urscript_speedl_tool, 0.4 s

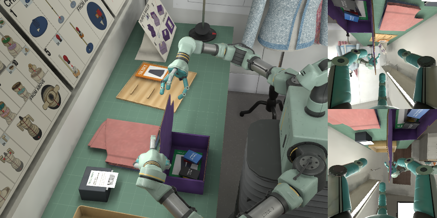R 4 1008 1242, -34 45 -82, 73 -43 -54, 80, tips 0 -48 146, 41 24 147, -42 25 147. L -64 1009 898, -2 46 89, -90 39 -22, 80, tips 0 48 147, 41 -24 147, -41 -24 147. Base. Camera 1286, -2 67 75, 100 2 0

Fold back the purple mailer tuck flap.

speedl(in_tool([-0.002, 0.001, 0.006, 0.00, 0.00, 0.00]), a=5) # right
rq_move(111) # right
set_thumb([0.000, 0.000, 0.000]) # right
set_index([0.000, 0.000, 0.000]) # right
set_middle([0.000, 0.000, 0.000]) # right
speedl(in_tool([-0.001, 0.000, 0.005, 0.00, 0.00, -0.02]), a=5) # left
rq_move(112) # left
set_thumb([0.000, 0.000, 0.000]) # left
set_index([0.000, 0.000, 0.000]) # left
set_middle([0.000, 0.000, 0.000]) # left
set_base([0.000, 0.000, 0.000])
